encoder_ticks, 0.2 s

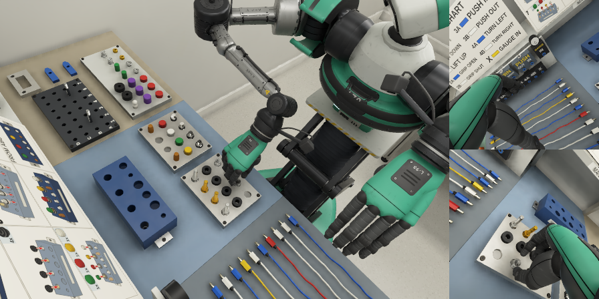R joints 92 43 -94 127 46 -84 87, 446 -61 49, -1 0 -100, 100 0 -1, 11, tips 16 28 124, 15 65 126, 7 43 74, -10 40 66, -21 39 59. L joints 104 55 -61 116 76 -100 55, 475 181 296, 0 0 -100, -100 0 0, 96, tips 15 12 123, 21 -106 124, 4 -106 125, -13 -107 122, -28 -104 102. Torso joints 235. Base. Camera 814 157 727, -47 -37 -80, -74 66 13
3096,2536,984,3492,2566,1091,3042,11,16,28,124,15,65,126,7,43,74,-10,40,66,-21,39,59,3228,2677,1355,3370,2910,910,2677,96,15,12,123,21,-106,124,4,-106,125,-13,-107,122,-28,-104,102,235,0,0,2048

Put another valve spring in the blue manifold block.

3081,2536,973,3490,2542,1099,3050,12,15,28,124,15,65,125,7,44,74,-10,41,65,-21,40,59,3228,2677,1356,3371,2910,910,2677,96,15,12,123,21,-106,124,4,-106,125,-13,-107,122,-28,-104,102,235,0,0,2048
